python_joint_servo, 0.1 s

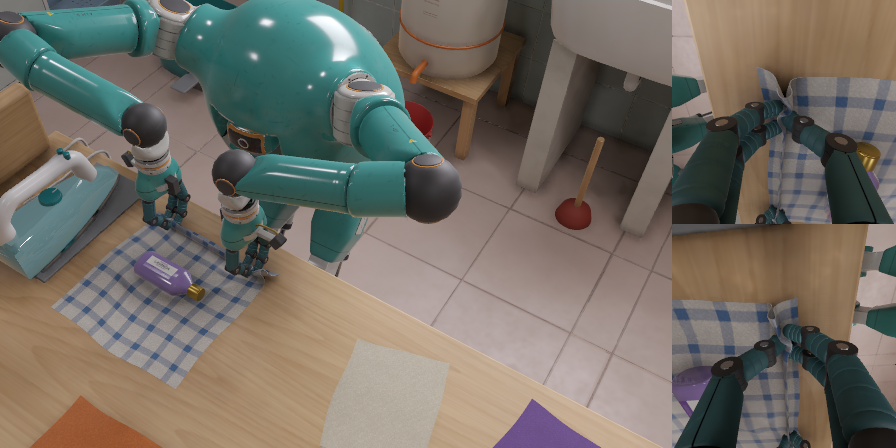R joints 136 48 -87 119 -73 79 98, 378 -9 18, 0 -1 -100, -100 0 0, 0, tips 0 -6 146, 12 7 148, -12 8 147. L joints 138 82 -96 135 -73 77 78, 378 183 18, 0 -1 -100, 100 1 0, 0, tips 0 6 146, 12 -9 147, -12 -8 147. Torso joints 344. Base. Camera 947 767 1052, -54 -38 -75, -57 82 0
right.servo_j([2.380, 0.834, -1.514, 2.073, -1.269, 1.374, 1.707])
right.gripper.move(0.000)
right.move_thumb(0.000, -0.006, 0.146)
right.move_index(0.012, 0.007, 0.148)
right.move_middle(-0.012, 0.008, 0.147)
left.servo_j([2.410, 1.434, -1.678, 2.351, -1.275, 1.350, 1.366])
left.gripper.move(0.000)
left.move_thumb(0.000, 0.006, 0.146)
left.move_index(0.012, -0.009, 0.147)
left.move_middle(-0.012, -0.008, 0.147)
torso.move(0.344)
base.move(0.000, 0.000, 0.000)

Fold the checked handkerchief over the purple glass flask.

right.servo_j([2.380, 0.834, -1.514, 2.060, -1.266, 1.381, 1.695])
right.move_thumb(0.000, -0.005, 0.146)
right.move_index(0.012, 0.006, 0.147)
right.move_middle(-0.012, 0.003, 0.147)
left.servo_j([2.406, 1.432, -1.678, 2.337, -1.273, 1.354, 1.352])
left.move_thumb(0.000, 0.002, 0.144)
left.move_index(0.012, -0.006, 0.145)
left.move_middle(-0.012, -0.002, 0.145)
